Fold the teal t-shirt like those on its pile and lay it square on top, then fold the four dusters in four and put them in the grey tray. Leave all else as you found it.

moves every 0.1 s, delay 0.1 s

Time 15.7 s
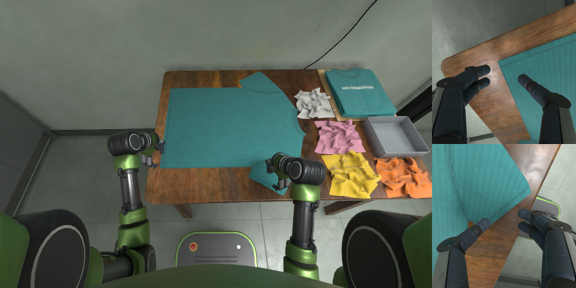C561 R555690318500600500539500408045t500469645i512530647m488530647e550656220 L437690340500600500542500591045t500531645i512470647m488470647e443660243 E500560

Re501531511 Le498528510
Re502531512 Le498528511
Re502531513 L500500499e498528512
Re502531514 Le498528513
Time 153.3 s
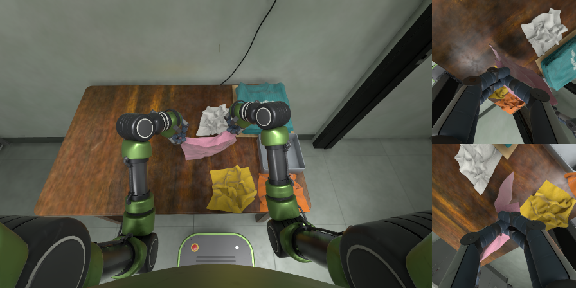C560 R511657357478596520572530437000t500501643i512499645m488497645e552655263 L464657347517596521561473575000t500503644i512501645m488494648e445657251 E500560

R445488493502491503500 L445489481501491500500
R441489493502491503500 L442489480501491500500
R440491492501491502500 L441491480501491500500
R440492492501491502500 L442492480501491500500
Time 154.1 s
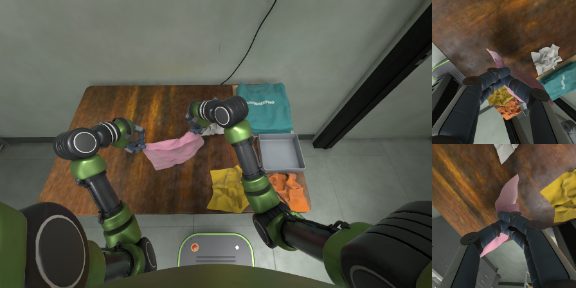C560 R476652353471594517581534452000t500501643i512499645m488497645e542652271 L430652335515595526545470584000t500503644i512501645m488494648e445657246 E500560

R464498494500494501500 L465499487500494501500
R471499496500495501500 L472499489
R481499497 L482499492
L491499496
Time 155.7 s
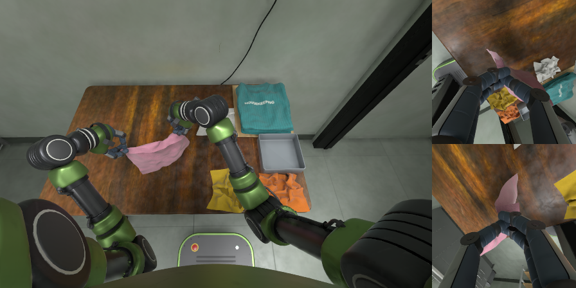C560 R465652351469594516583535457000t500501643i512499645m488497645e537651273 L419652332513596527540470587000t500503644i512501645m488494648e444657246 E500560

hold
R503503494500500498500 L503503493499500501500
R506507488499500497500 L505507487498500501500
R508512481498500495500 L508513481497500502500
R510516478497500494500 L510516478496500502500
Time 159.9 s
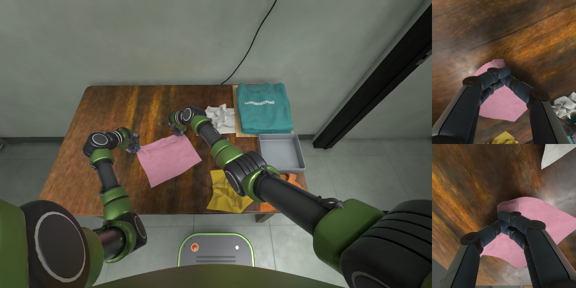C560 R451708384479597511587524457000t500501643i512499645m488497645e522632300 L406707364510597522539476589000t500503644i512501645m488494648e436655261 E500560

R509500493498494496500 L513501482496490502500
R511501491497493495500 L516502478494489502500
R512503489497493494500 L518503475493488502500
R513504487497494494500 L519504474493490502500
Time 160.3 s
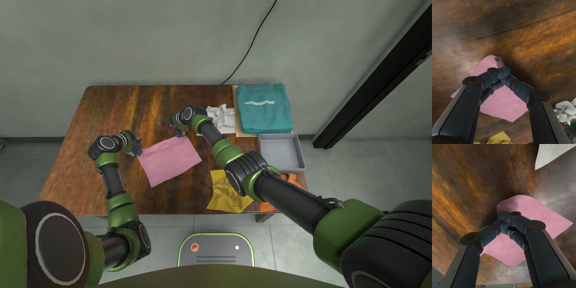C560 R454708382483598507591518462000t500501643i512499645m488497645e523632300 L410708358506598517530482594000t500503644i512501645m488494648e441657254 E500560

R513505485498495494500 L518505474494492502500
R513505483498497494500 L517506476494495502500
R513506482498498495500 L516506477495497502500
R513507480498499495500 L515507477495499501500
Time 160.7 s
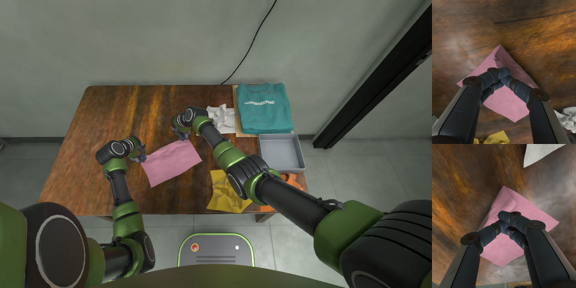C560 R458710378489599505593512466000t500501643i512499645m488497645e524634298 L414710351503599511523488597000t500503644i512501645m488494648e444657249 E500560

R513508479498500495500t500494502i500505501m500506501 L514509478495500501500
R513509478498500496500m500507501 L513509479495500501500
R513510478499500496500t500495502i500504501m500506501 L513511480496500501500
R512512480499500497500t500504498i500495498m500497498 L512512481496500501500
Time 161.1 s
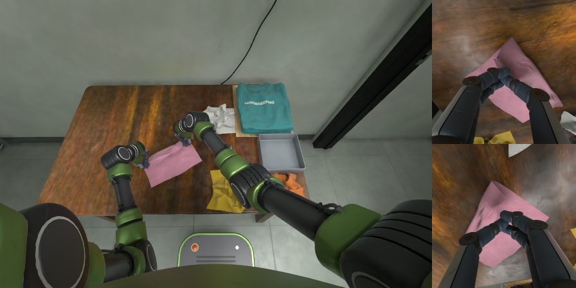C560 R462713371494600502594506466000t500499643i512503646m488501645e527639292 L419713343501600505523494597000t500503644i512501645m488494648e446657243 E500560

R511513481499500497500t500507496i500492496m500495497 L511513483497500501500
R510515483499500497500t500501499i500496498m500498499 L510515484497500501500
R509517484499500497500t500497501i500500499m500502501 L510517485497500501500
R508517487499500497500t500495502i500502501m500504502 L509518487
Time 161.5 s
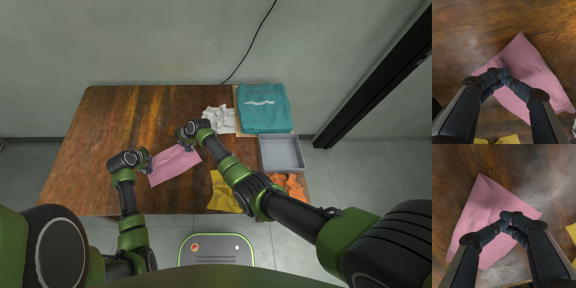C560 R465718366497600501594503466000t500499643i512502646m488501645e529642288 L422718338500600502523498597000t500503644i512501645m488494648e448657239 E500560

R507517489t500496501m500504501 L507517489498500500500
R506514491t500496501 L505514492
R504512493500500499500i500501500 L504511494499500500500
Rt500496501 L503507495
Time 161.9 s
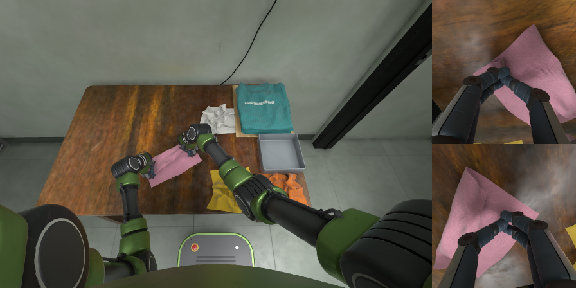C560 R467723363499600500594501466000t500499642i512503646m488501645e529643287 L424723336500600500523500597000t500503644i512501645m488494648e448657237 E500560

Rm500504501
Rt500496501
hold
Rt500495501i500502501m500505502
hold
R502498499500498500500t500492501i500505501m500508502 L500499501
R502496497500496500500t500483503i500515502m500518503 L498498504500501500500
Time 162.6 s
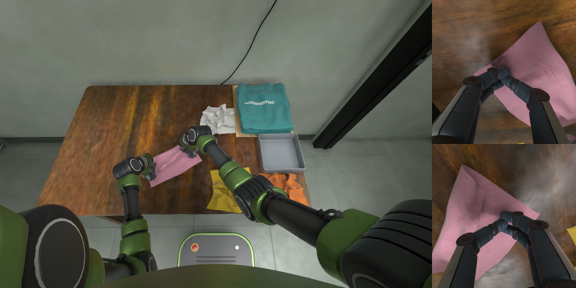C560 R467724362500600501594500466000t500497641i512503646m488501645e529643287 L424724335500600500523500597000t500503644i512501645m488494648e448657237 E500560

R503493496500492500500t500472504i500521502m500527504 L496497507
R503490494500489500500t500475502i500524501m500525502 L494495511500502500500
R503488494500486500500t500484501i500517500m500516500 L493494513500503500500
R504488493500484500500t500494500i500509500m500507499 L492494515500503500500
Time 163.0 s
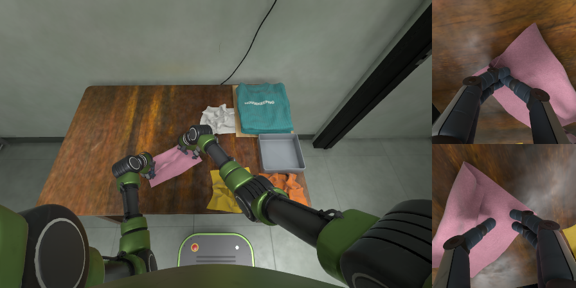C560 R468722362500600500596500472031t500474645i512521648m488524648e530644286 L423724337500600500524500597000t500503644i512501645m488494648e448657239 E500560

R504488494500485500500i500503499 L492494514500503500500
R504489494500487500500t500501500i500500499m500500499 L493495512
R503491495500490500500t500502500m500499499 L495496508500502501500
Ri500499500
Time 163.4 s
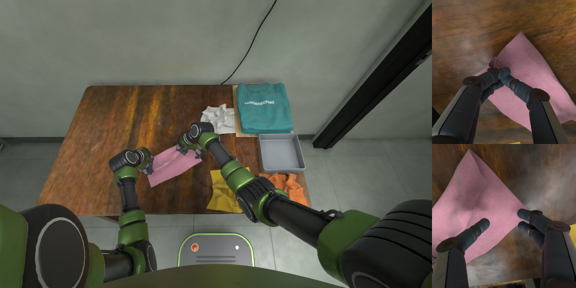C560 R469719360500600501599500488045t500468645i512529647m488530647e531644285 L420722341500600499527500596000t500503644i512501645m488494648e446657244 E500560

Rm500499500
hold
Rt500501500m500499500
Ri500499500
Rm500499500 Lt500475483
R501499499500499500500 Lt500486490i500507494m500515491
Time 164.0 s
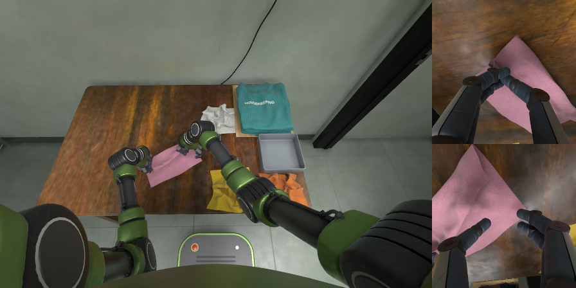C560 R469718359500600501600500493041t500470645i512528647m488529647e531644285 L420722343500600500528501596000t500503644i512501645m488494648e445657245 E500560

R501499499500497500500 Lt500508499i500487501m500494498
R501499498500494500500 Lt500522501i500478501m500486498
R502499498500492500500 Lt500526502i500473502m500478499
R502498497500490500500 Lm500480501
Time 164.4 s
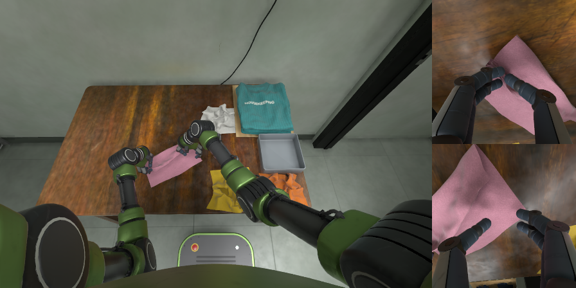C560 R469718359500600501600500498041t500470645i512528647m488528647e531644286 L420722343500600500528501596019t500520645i512484646m488484646e445657245 E500560

R503498497500488501500 L501498499t500510501m500488501
R503498496500487500500 L501494498500503500500t500503500
R503498496500487500500 L501487496500507500500
R503498496499487500500 L501481493500512500500
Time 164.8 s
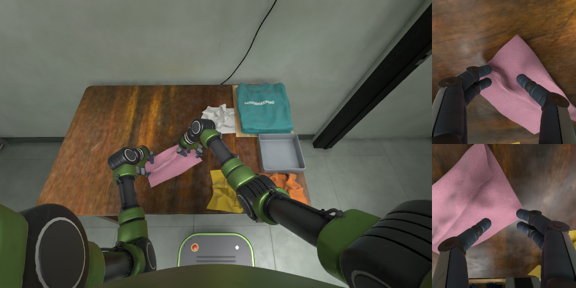C560 R470718358500600501600500509041t500470645i512528647m488528647e531644287 L420721343500600500529501596040t500529645i512472646m488472646e445657245 E500560

R503498496499487500500 L502477491500516500500
R503498496500487500500 L503481489500519500500
R503498496500487500500 L504488488500521500500
R503498496500487500500 L505495486500522500500
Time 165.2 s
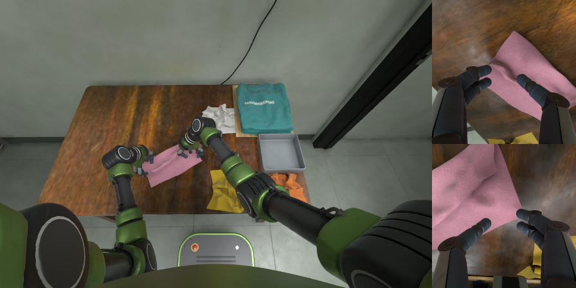C560 R470717357500600500597500524041t500470645i512528647m488528647e531643288 L420715340499600500545501589040t500529645i512472646m488472646e446657244 E500560

R503498496500487500500 L507498485500522499500
R503499497500487500500 L510500484500522499500
R503499496500487500500 L512502483500522499500
R503498497500488500500 L515503483500521500500
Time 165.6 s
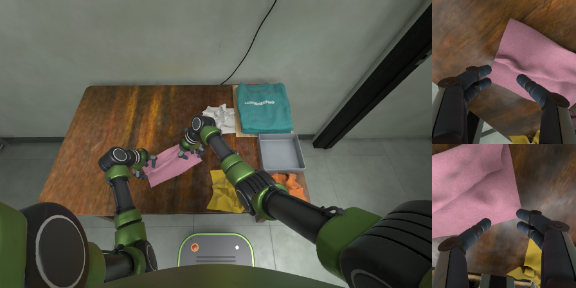C560 R471717356500600500592500539041t500470645i512528647m488528647e530642290 L423715335500600500567500574040t500529645i512472646m488472646e446657243 E500560

R502498497500489500500 L516504482500520500500
R502498498500491500500 L516505484500518500500
R502499498500493500500 L513504486500514500500
R502499498500495500500 L508503491500509500500
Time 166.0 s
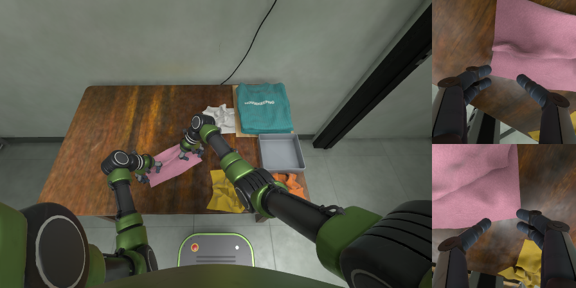C560 R472717356500600500587500549041t500470645i512528647m488528647e529641291 L427716330500600500581500559040t500529645i512472646m488472646e447657240 E500560

hold
hold
hold
L501499499
hold
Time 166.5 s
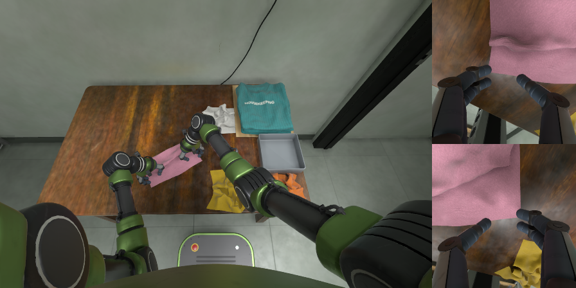C560 R472717356500600500586500551041t500470645i512528647m488528647e529640292 L428717329500600500583500556040t500529645i512472646m488472646e448657240 E500560

R501500499 L501500499
R501503499 L501503499
R501507498 L501507499499500501500
R501511498501500499500 L502511500
R501513497 L502514500499500502500
R501514498 L502515499
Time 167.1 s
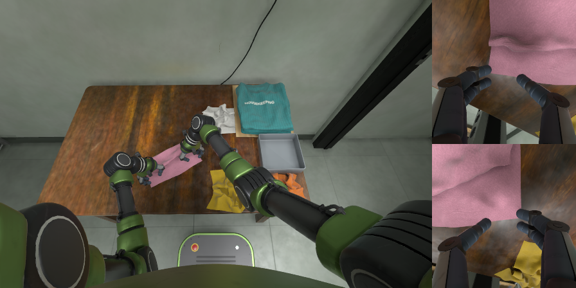C560 R472719355500600500586500551041t500470645i512528647m488528647e529640292 L428718329499600499583501556040t500529645i512472646m488472646e448657240 E500560

R501515498 L501515499
R501515499 L501515499
R501514499 L501514500
R501512499 L501512500
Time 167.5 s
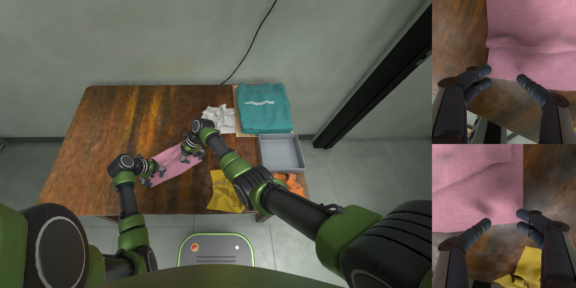C560 R472723355501600501586499551041t500470645i512528647m488528647e528639293 L429723329498600499583502556040t500529645i512472646m488472646e447657240 E500560

R501509499 L501508499
hold
L500501499
hold
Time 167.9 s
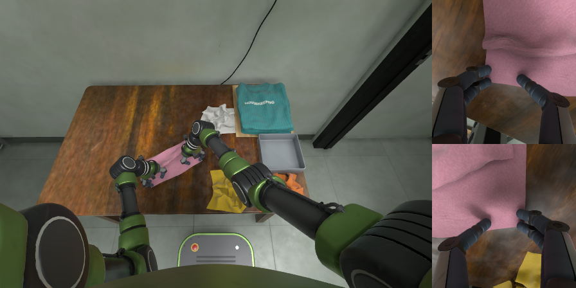C560 R472727355501600501586499551041t500470645i512528647m488528647e527638294 L429727329498600499583502556040t500529645i512472646m488472646e447657240 E500560

hold
R499500498t500503500i500496500m500496500 L502500500t500496500i500504500m500504500
R498500498t500504500i500495500m500495500 L503500501i500505500m500505500
R497500497t500504500i500495500m500495500 L504500502t500496500
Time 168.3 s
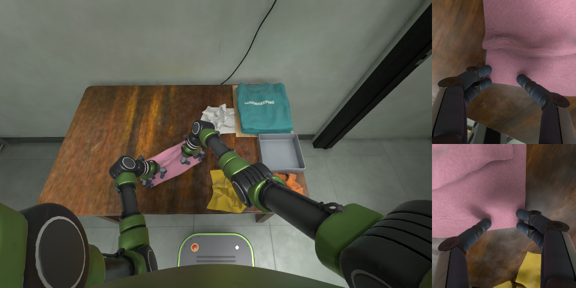C560 R472727355501600501586498551036t500472645i512525647m488526647e527638295 L429727329498600499583502556036t500528645i512474646m488475647e447657241 E500560

R497500497t500504500i500495500m500495500 L504500502t500496500i500505500m500505500
R497500496t500504500i500495500m500495500 L504500502t500496500i500505500m500505500
R497500496t500504500i500495500m500495500 L504500502t500496500i500505500m500505500
R496500496t500504500i500495500m500495500 L504500502t500496500i500505500m500505500
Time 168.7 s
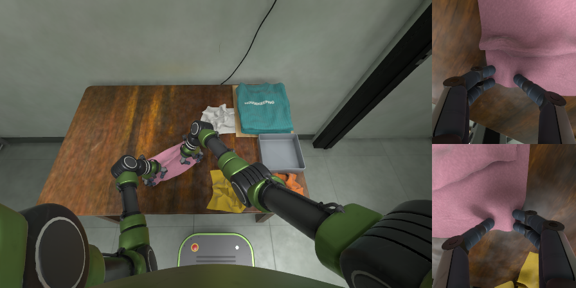C560 R470727355501600501586498551026t500477645i512520647m488520647e526638294 L430727330498600499583502556026t500523645i512480646m488480646e447657241 E500560

R496500496t500504500i500495500m500495500 L504500502t500496500i500505500m500505500
R496500496t500504500i500495500m500495500 L504500502t500496500i500505500m500505500
R497500497t500504500i500495500m500495500 L504500502t500496500i500505500m500505500
R497500497t500504500i500495500m500495500 L505500502t500496501i500505500m500505500
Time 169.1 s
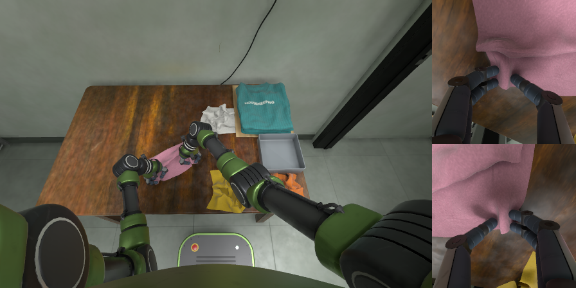C560 R469727354501600501586498551017t500481645i512515646m488516646e526638294 L431727331498600499583502556017t500519645i512484646m488485646e447657241 E500560

R497500497t500504500i500495500m500495500 L505500502t500496501i500505500m500505500
R497500497t500504500i500495500m500496500 L505500501t500496500i500505500m500505500
R497500497t500504500i500495500m500496500 L504500501t500496500i500505500m500505500
R498500497t500504500i500495500m500496500 Lt500496500i500505500m500505500
